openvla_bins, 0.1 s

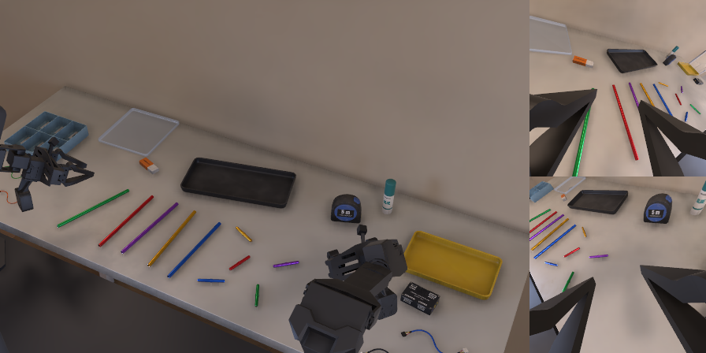R 161 166 1382, -33 10 94, 91 -24 34, 55. L -420 -13 1578, 78 14 61, 53 38 -76, 51. Camera 1144, -1 -76 -65

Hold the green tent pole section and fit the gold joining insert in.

123 125 135 125 126 124 196 129 131 131 126 125 130 186
